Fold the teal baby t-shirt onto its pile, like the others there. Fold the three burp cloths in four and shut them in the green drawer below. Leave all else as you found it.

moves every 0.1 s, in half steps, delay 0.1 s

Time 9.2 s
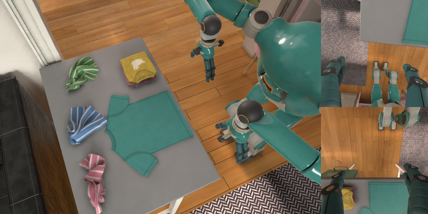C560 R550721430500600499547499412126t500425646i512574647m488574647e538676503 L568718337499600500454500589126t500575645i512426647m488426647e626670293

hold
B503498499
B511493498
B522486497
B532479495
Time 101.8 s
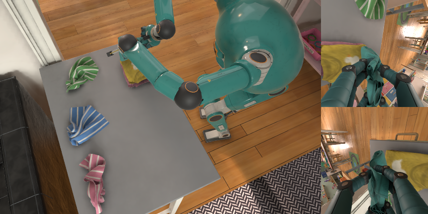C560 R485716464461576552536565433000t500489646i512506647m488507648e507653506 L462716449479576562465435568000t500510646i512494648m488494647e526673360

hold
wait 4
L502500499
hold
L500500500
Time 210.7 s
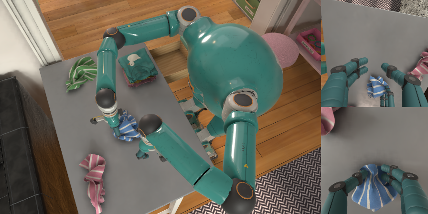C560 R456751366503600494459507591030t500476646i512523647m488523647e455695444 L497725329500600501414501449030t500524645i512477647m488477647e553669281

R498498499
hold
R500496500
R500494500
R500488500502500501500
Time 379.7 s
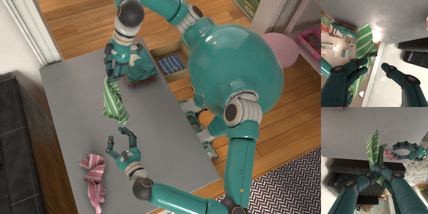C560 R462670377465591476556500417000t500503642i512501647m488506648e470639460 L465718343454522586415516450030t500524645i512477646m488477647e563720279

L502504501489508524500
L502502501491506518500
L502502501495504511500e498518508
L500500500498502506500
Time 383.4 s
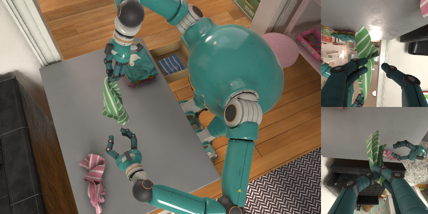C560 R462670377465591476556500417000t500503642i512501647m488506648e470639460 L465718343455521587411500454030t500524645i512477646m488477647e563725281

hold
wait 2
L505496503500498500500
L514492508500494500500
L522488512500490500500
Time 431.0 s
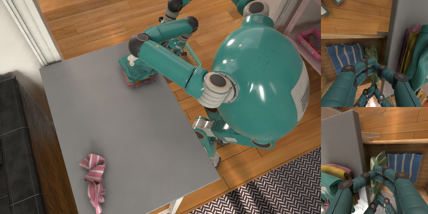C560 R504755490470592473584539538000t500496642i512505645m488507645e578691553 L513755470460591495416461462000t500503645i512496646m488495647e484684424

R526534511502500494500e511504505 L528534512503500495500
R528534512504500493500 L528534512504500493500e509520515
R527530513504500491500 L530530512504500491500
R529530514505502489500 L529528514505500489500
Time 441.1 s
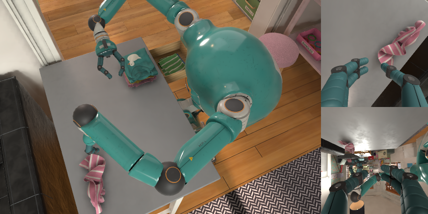C560 R456710408538534414592500540028t500477646i512522646m488522647e474683520 L450722332500600500439500421028t500523645i512479646m488478647e512679294

hold
hold
hold
hold
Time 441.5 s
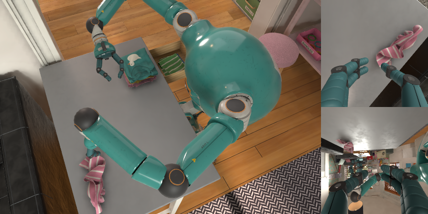C560 R456710408538534414591500541028t500477646i512522646m488522647e474683520 L451722332500600500439500421028t500523645i512479646m488478647e512679294

L494502500500494500500
L489502501500486500500
L482504504500476500500
L476508504500470500500
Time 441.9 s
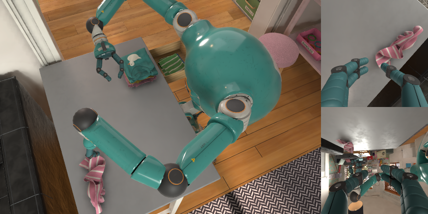C560 R456710408538534414591500541028t500477646i512522646m488522647e474683520 L449723332500600500445500417028t500523645i512479646m488478647e510680295

L472510505500464500500
L470510503500462500500
L472510503500462500500
L473512501500462500500
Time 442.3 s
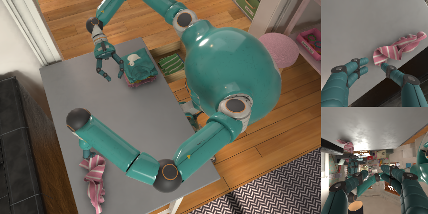C560 R456710408538534414591500541028t500477646i512522646m488522647e474683520 L443725332501600501469501405028t500523645i512479646m488478647e506681299

L475514502498460501500
L477516502498460501500
L477514500500462500500e488498515
L478516498500462500500
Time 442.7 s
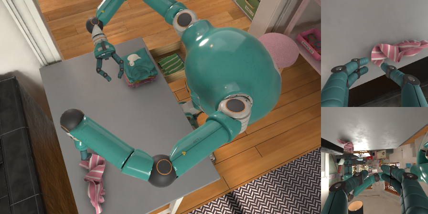C560 R456710408538534414591500541028t500477646i512522646m488522647e474683520 L438728333500600500498500400028t500523645i512479646m488478647e503682303

L480514499500462500500
L482516497500462500500
L482516497499462502500
L483518495499462502500
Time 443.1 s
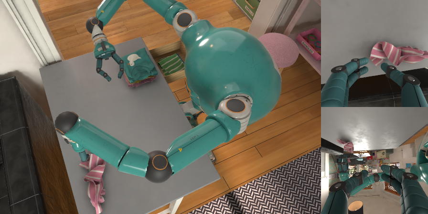C560 R456710408538534414591500541028t500477646i512522646m488522647e474683520 L433731332500600500526500403028t500523645i512479646m488478647e501683305

L485518496500462500500
L486520496500462500500
L486522496501462502500
L486522496501462502500
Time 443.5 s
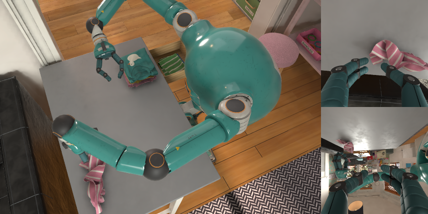C560 R456710408538534414591500541028t500477646i512522646m488522647e474683520 L430735331500600500552500415028t500523645i512479646m488478647e500685307

L486522496500462500500
L487524494500462500500
L489524495500466500500
L493522496501470502500e496504501
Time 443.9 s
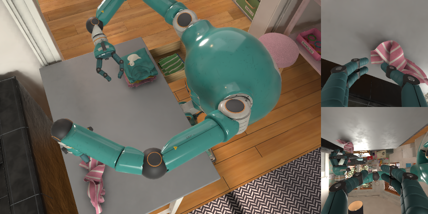C560 R456710408538534414591500541028t500477646i512522646m488522647e474683520 L427740330499600501574501433028t500523645i512479646m488478647e498688309

L494516498501478502500
L497508497500486500500
L498504499500492500500
hold
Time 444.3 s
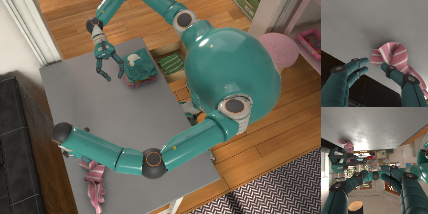C560 R456710408538534414591500541028t500477646i512522646m488522647e474683520 L426743330499600501583501444028t500523645i512479646m488478647e498689309

hold
hold
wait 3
L499500502
hold
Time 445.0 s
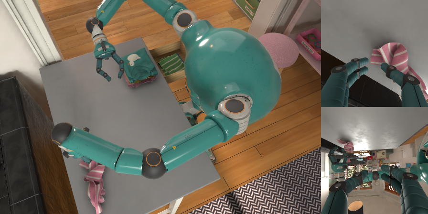C560 R456710408538534414591500541028t500477646i512522646m488522647e474683520 L426743330499600501583502445028t500523645i512479646m488478647e498689309

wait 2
L501502498t500498500i500501500m500502500
L499506498t500494498i500504499m500505499
L497512497t500498500i500501500m500502500
L495516497m500499500
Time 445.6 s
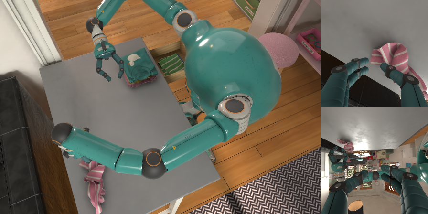C560 R456710408538534414591500541028t500477646i512522646m488522647e474683520 L426744330498600501583502445022t500520645i512480646m488481646e498689309

L495520495t500502501m500499500
L498520493m500499500
L499520496
L501520496
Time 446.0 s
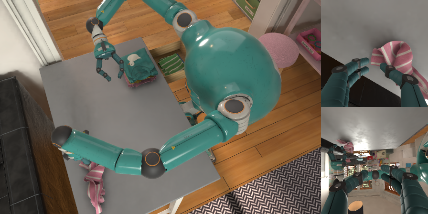C560 R456710408538534414591500541028t500477646i512522646m488522647e474683520 L425748329499600501583502445024t500521645i512480646m488480646e498691309

L502520499
L503520497
L505518497
L509516496
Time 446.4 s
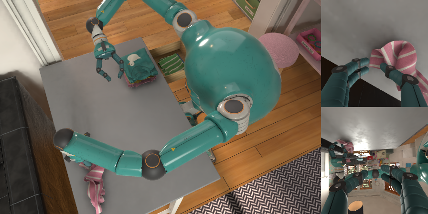C560 R456710408538534414591500541028t500477646i512522646m488522647e474683520 L426752328499600501583502445024t500521645i512480646m488480646e498694309

L512512495
L512510495
L510506494
L505504495
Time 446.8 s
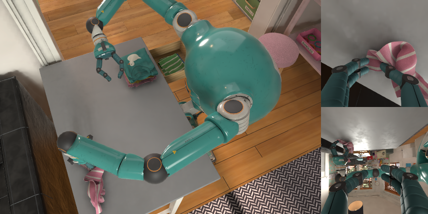C560 R456710408538534414591500541028t500477646i512522646m488522647e474683520 L428755327498600501583502445024t500521645i512480646m488480646e500695306

hold
L502500501
hold
hold
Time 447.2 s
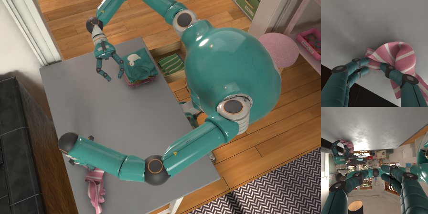C560 R456710408538534414591500541028t500477646i512522646m488522647e474683520 L429755327498600501583502445024t500521645i512480646m488480646e500695305

L500502500
L499506502
L501506502
L501506502
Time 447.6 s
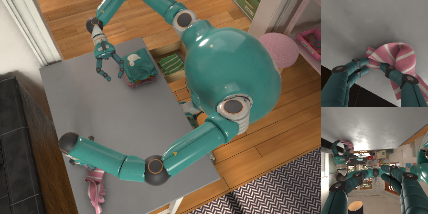C560 R456710408538534414591500541028t500477646i512522646m488522647e474683520 L429755327498600501583502445024t500521645i512480646m488480646e500695305

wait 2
L502508499t500496500i500504500m500504500
L505508497
L505508497i500504500m500504500
L505508497t500497501i500504500m500505500
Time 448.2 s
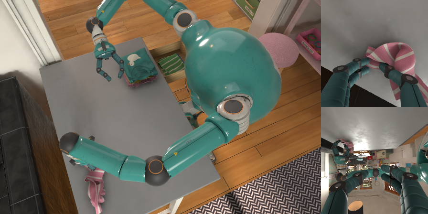C560 R456710408538534414591500541028t500477646i512522646m488522647e474683520 L430756327499600501583502445017t500517645i512483646m488483646e501695305

L505508497t500497501i500504500
L507508496t500497501i500504500m500505500
L507508496t500496500i500504500m500505500
L505508497t500496500i500504500m500505500
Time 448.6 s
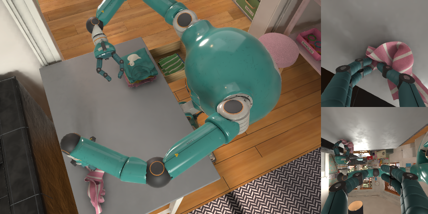C560 R456710408538534414591500541028t500477646i512522646m488522647e474683520 L431756326498600501583502445007t500512645i512488646m488489647e502695303

L505508497t500497501i500504500m500505500
L505508497t500497501i500504500m500505500
Lt500497501i500504500m500505500
L502508499t500497501i500504500m500505500
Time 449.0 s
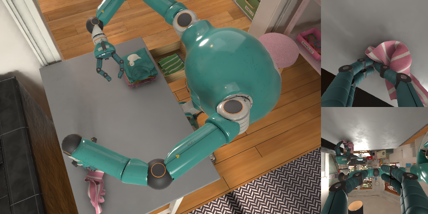C560 R456710408538534414591500541028t500477646i512522646m488522647e474683520 L431755325498600501583502445000t500507645i512492646m488494647e503695302

Lt500496500i500505500m500506499
Lt500501500i500505500m500506499
Li500506500m500503499
Lt500495498i500504498m500506497
